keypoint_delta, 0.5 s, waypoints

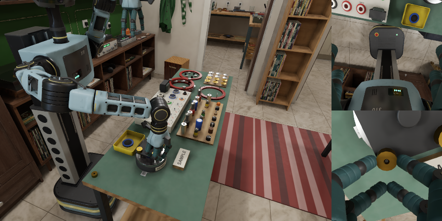R -13 576 535, 0 100 0, 68 0 74, 21, tips 18 -18 130, 19 19 131, -19 7 127, -19 -7 127. L -129 170 852, 0 100 0, -19 0 -98, 112, tips 19 66 131, 19 -66 131, -19 -66 131, -19 66 131. Base. Camera 680, 2 56 83, 100 -3 0

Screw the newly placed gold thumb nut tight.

R504500518541500485460500514t500497500i500502501m500510503r500490503 L500500500500500500500500500 B500500500
